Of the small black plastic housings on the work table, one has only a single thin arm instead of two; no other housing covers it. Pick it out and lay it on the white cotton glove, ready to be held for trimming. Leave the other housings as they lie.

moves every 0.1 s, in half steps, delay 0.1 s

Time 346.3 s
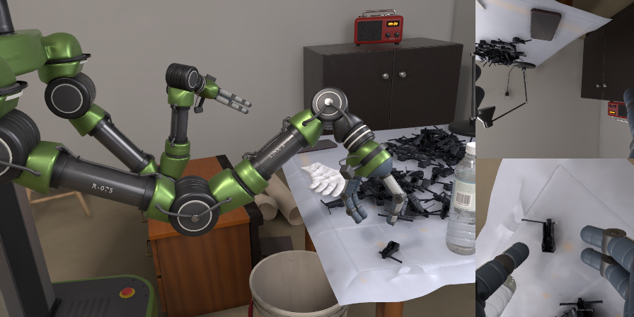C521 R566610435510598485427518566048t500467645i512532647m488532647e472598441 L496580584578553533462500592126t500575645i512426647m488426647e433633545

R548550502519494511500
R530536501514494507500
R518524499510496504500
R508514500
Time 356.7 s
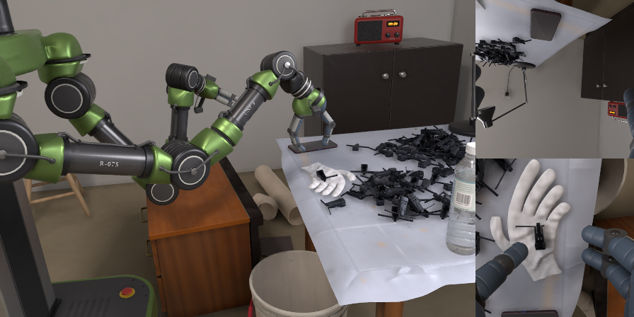C521 R547596518508600504402509483049t500466645i512533647m488533647e463589474 L496580584578553533462500592126t500575645i512426647m488426647e433633545

hold
hold
hold
R500498500
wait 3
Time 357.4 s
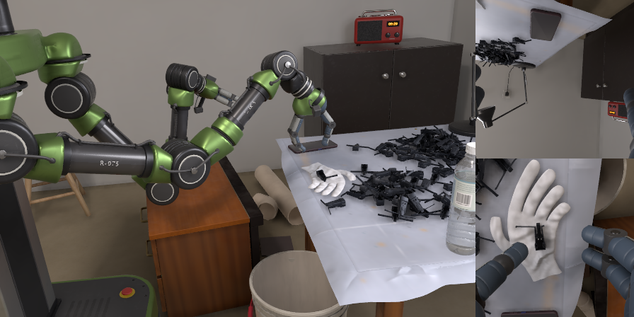C521 R547596518508600504402509483049t500466645i512533647m488533647e464588474 L496580584578553533462500592126t500575645i512426647m488426647e433633545

hold
hold
hold
hold
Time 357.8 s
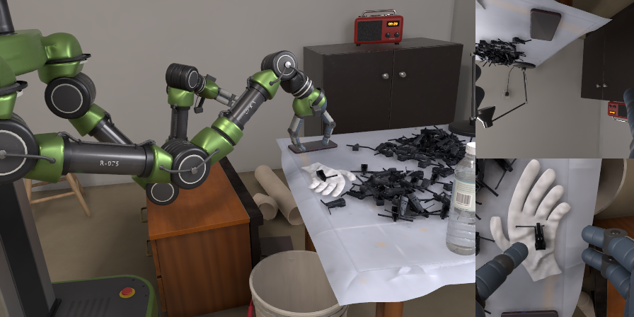C521 R547596519508600504402509483049t500466645i512533647m488533647e464588474 L496580584578553533462500592126t500575645i512426647m488426647e433633545

hold
hold
hold
hold
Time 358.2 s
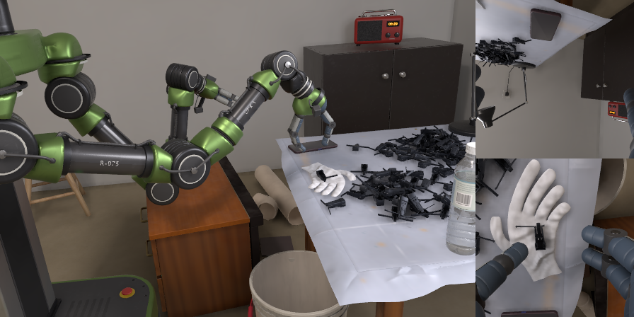C521 R547596519508600504402509483049t500466645i512533647m488533647e464588474 L496580584578553533462500592126t500575645i512426647m488426647e433633545

done
